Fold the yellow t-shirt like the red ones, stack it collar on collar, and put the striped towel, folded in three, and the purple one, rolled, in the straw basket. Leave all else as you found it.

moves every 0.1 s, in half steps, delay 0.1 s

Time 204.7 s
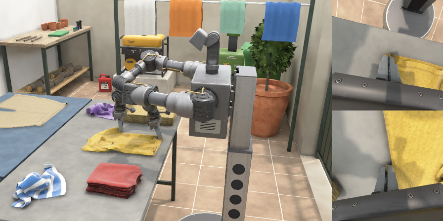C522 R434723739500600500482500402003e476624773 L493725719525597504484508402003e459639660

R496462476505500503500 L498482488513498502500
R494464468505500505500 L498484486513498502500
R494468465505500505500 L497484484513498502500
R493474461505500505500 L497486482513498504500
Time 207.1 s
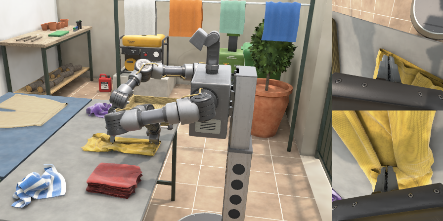C522 R427723700482595526480522405003e469628725 L490725701510584554485555418003e447657613

R500500500
hold
R500502500 L500500500
R500502498502500502500 L500500498
R501504494 L499500496
R501504492500500500521 L501500494500500500521
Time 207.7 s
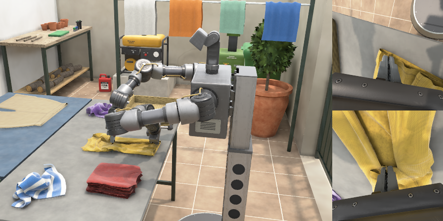C522 R427724699482595526480523405003e469628724 L490726700510584554485555417003e447657613

hold
hold
hold
L500500500
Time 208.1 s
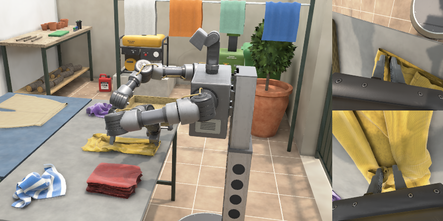C522 R427724698482595526480523405024e469628724 L490726700510584554485555417024e447657612

hold
hold
hold
hold
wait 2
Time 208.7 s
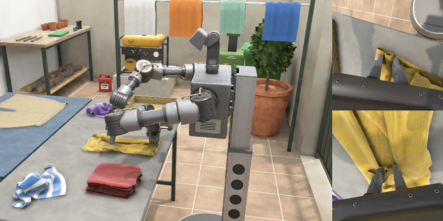C522 R427724698482595526480523405024e469628724 L490726700510584554485555417024e447657612

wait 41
R502492498 L499496496
R501482494 L498488490
R501466492498498500500 L497476480498500500500
R503454493496498499500 L495466470494500501500
R503440504489500496500 L491454463488498502500e491422504
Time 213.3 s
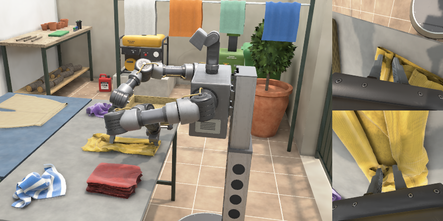C522 R427719697482595525481522404024e470624725 L489722697510584553485554417024e446652610

R500436512482500491500 L490446457482500503500
R499452518482500491500 L488448453478500504500
R501476518484500493500 L485456452480500503500
R501490516489500494500 L480462447482500503500
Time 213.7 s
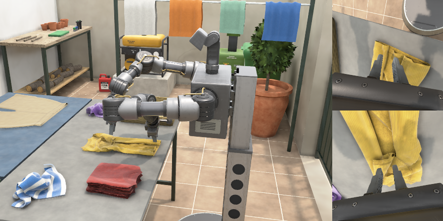C522 R427709700487598515482512402024e470617736 L487712688507590542485543411024e445634611

R499496514 L476464445486500502500
R498500513495500497500 L474466446486500502500
R500500512495500497500 L472468446486500502500
R499500516495500497500 L468470445486500502500
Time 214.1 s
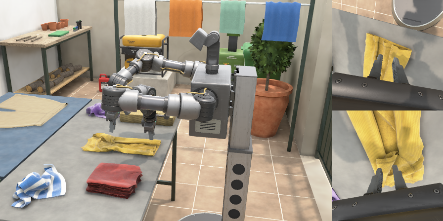C522 R427708702490599510482508402024e470617741 L482705676505594533484533407024e446623603

R499500516496498499503 L464472445488500500500e513458447
R500500514496500499500 L459474442488500500500
R500500512495500497500 L457476443486500502500
R500500512495500497500 L453478443486500502500
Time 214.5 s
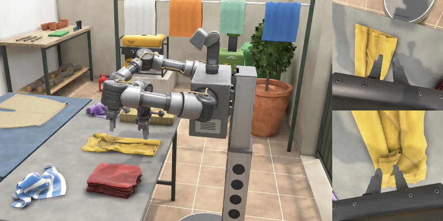C522 R427708706491599507483505402027e470617745 L474699665504597525484525405024e449615592

R498500513495500497500 L449482442486500502500
R498500513496500499500 L447486440486500502500
R498500511496500499500 L444488439486500502500
R500500510498500498500 L449490444488500502500e516480467
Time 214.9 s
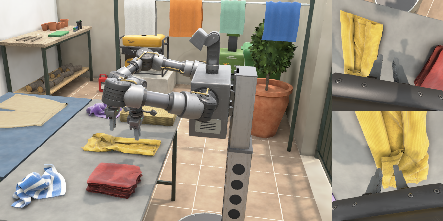C522 R427708708493600503483502401027e470618749 L463695653503599515483515403024e452611583

R500500510497500496500 L455494451490500502500e519468478
R499500508 L465498466492500501500e514470487
L478498480
L490500492
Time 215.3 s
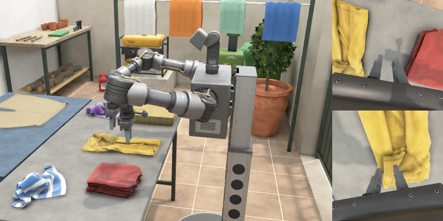C522 R427708710494600502483501401027e470618750 L455694644502600509483509402024e455607579

L497500496
hold
hold
hold
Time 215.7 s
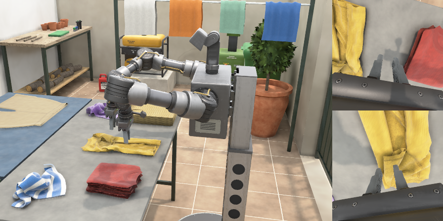C522 R427708710494600502483501401027e470618750 L454694643502600509483509402024e455607579

L500500500
R500498502498502500500 L498500500
R497496505498504500500 L492500501500496500500
R494494509496510501500 L482500503500490500500
R488490514496518499500 L471500507500482498500
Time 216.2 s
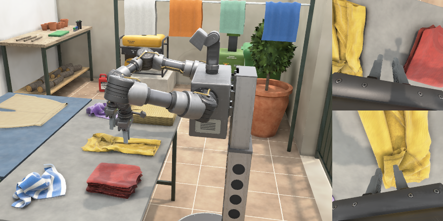C522 R426708710494600501481500402027e471618751 L453694643502600509485509402024e455607579

R483486519494526499500 L461500509501476496500
R480484522494530499500 L453502512503470495500
R478486522492532499500 L449502513503468495500
R479488520491532497500 L448502515504466497500
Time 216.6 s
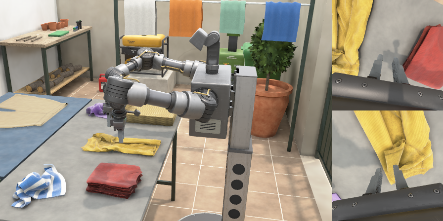C522 R423705714495600497463496407027e471618755 L445695645503599511504510401024e454609580

R480490522491534497500 L450502517504466497500
R479490520492534499500 L450504517503468495500
R478492516492532499500 L450504517501468496500
R478494514492532499500 L451504519501466496500
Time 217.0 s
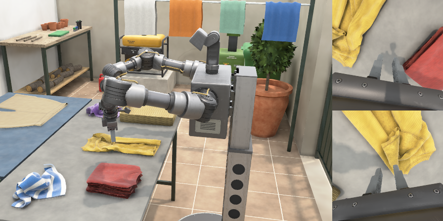C522 R418703718495600492442491419027e471620757 L434695648503599513527512405024e452612584

R480496514492534499500 L453506521503468495500e492506524
R480496512492534499500 L453506521504468497500
R479498508491534497500 L455504520502466498500
R480498503493532497500 L455506520503466495500
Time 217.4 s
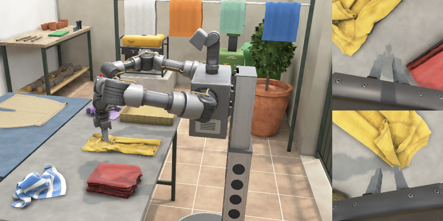C522 R414702721493599488424487436027e471622758 L424696652503599516550512414024e450613590

R480500503493532495503 L455508522503468493503
R480504503493532493500e494506479 L457512524503468493500
R480508503493534493504e494508477 L459514530503466493505
R480510502493532493500e493512475 L459518534503468493500
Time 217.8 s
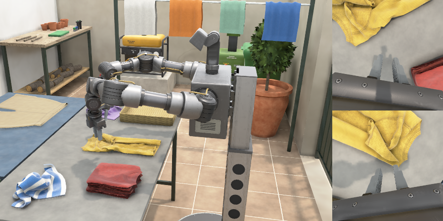C522 R409702722494599484411488457031e470624754 L415698657504598518569511429029e448617597

R482512499493532493500 L460520538501468494500
R480512500493532493500 L460522540501468494500
R482516499492532491500 L463524543503466493504
R481520497492532491500e493522459 L463528543503466493500
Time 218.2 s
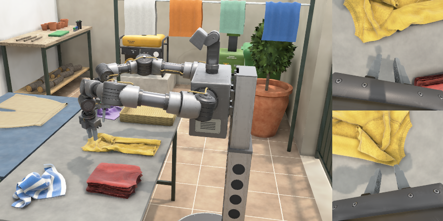C522 R405705722495598480403491480031e469628747 L406703665505598520584507447033e446623610

R481522495493532493504 L463530545503468493500
R481524495495532493500 L464530549503468493500
R483524495495530493500 L468528548501470494503
R484520493495528493500 L473528543501472494500
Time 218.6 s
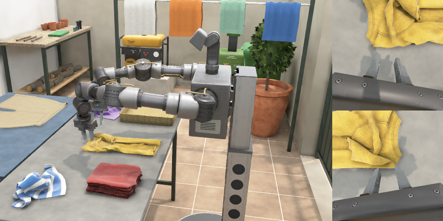C522 R402710721496597477400497503035e468634737 L399709675505597524595503468036e447630627

R489516494495522495500 L479522532501478496500
R493512495496514499500 L486512523502486500500
R495506497498508500500 L492506512500492500500
hold
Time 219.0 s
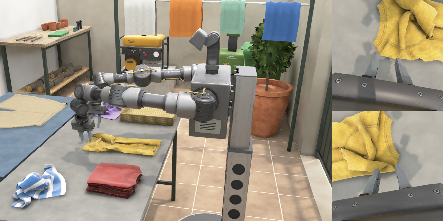C522 R399713720495596474401500517035e468638734 L395713681504597525598500482036e450635639

L498500500
hold
hold
R498504502 L498502500
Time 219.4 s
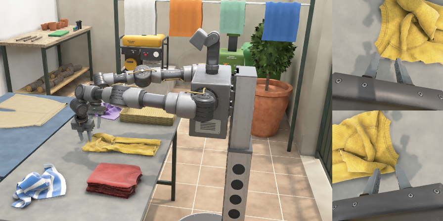C522 R399713720495596474402500518035e468638734 L395713681504597525598500482036e450635640

R494508503498500500503 L496506501502500500500
R491514504496500501500 L492514503
R485520505494500501500 L489520506504500499503
R485526505494500501500 L489528508506500499500
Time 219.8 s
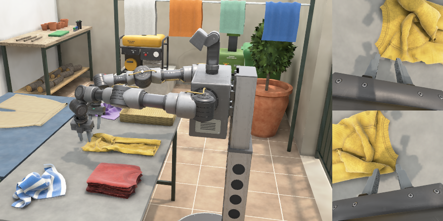C522 R398715720495596472402500517038e468641734 L394715682505597526598500482036e451638643

R487532504492498501500e500526514 L491532506
R490536502e504528513 L494536503504500499500
R496536503496500501500 L496536503
R500532500 L498534502
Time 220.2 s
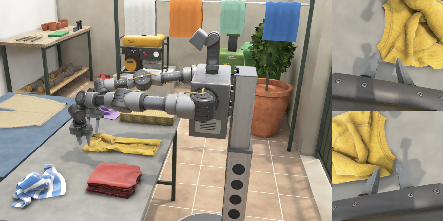C522 R395722721495595468401500516038e468647736 L392722683505596529598500482039e452644644

R500526500e503518504 L500528502
R500520498e501510504 L500518500
R498512500e501504508 L500512500
hold
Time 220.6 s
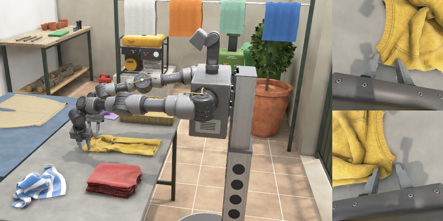C522 R395727721495595468401500517038e469649737 L392727683505596529598500482039e452648645

R500500500
R500500500
hold
L500500500
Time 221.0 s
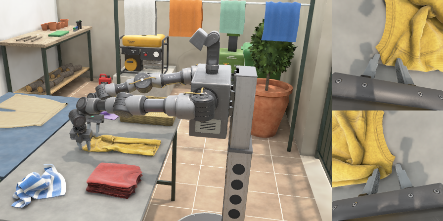C522 R395727721495594468401500517038e469649737 L392727683505596529598500482039e453648645

R500502498 L500502500
R500504498 L500504502
R500506498 L500506502
R500506498 L500506502
R500506498 L500508502
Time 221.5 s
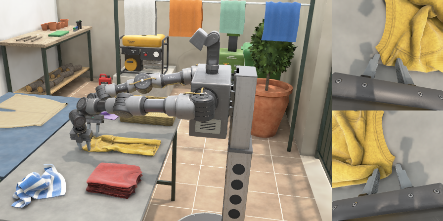C522 R395728721495595468401500517038e469650737 L392728683505596529598500482039e453649645

R500506498
hold
R500508498
hold
R500506498500500500491 L500508502500500500491
hold
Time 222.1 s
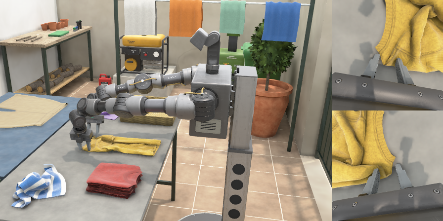C522 R395728721495595468401500517038e469650736 L392728683505596529598500482039e453649645

hold
hold
R498508500 L498508502500500502497
hold
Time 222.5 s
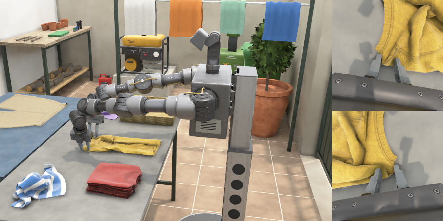C522 R395728721495595468401500517029e469650736 L392728683505596529598500482027e453649645

R498508500500500500490 L498506500500500500490
L498508500500500500490
hold
hold
